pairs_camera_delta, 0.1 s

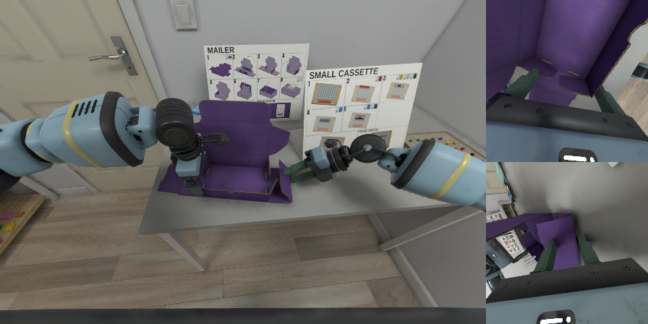R 155 43 523, -75 36 55, 66 51 56, 43. L -128 37 488, 1 53 85, 5 84 -53, 106. Base. Camera 451, 0 -67 -74

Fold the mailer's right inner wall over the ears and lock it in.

R: position x=-12 y=-1 z=+4 rotation rx=+0.1 ry=-0.1 rz=+0.1 grip=+1 | L: position x=-1 y=+6 z=+5 rotation rx=-1.9 ry=-0.1 rz=+0.0 grip=-1 | base forward=+0 left=+0 turn_left=+0.0
